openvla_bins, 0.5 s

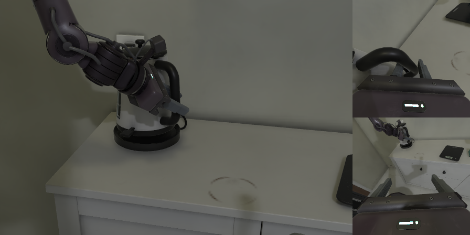R 141 88 268, -21 11 97, 98 2 21, 110. L 6 -32 875, 66 32 68, 33 69 -65, 37. Camera 447, 1 -92 -40

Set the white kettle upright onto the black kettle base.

128 128 128 128 128 128 255 128 128 128 129 126 131 80
